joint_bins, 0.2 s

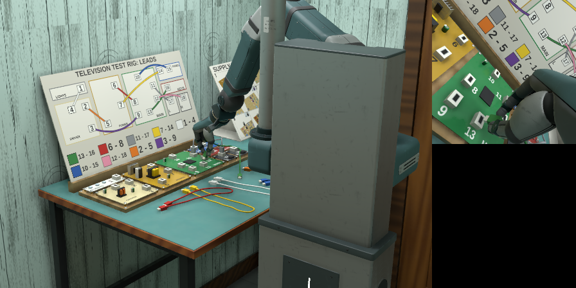R joints -71 57 91 -11 -16, 268 623 71, 20 6 -98, 10 99 8, 2, tips 17 35 125, 16 59 126, 7 45 62. Torso joints 695. Base. Camera -1169 -539 698, 75 58 -31, 62 -79 0

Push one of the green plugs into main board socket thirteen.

128 128 128 128 128 0 128 128 128 128 128 128 128 128 128 128 128 128 128
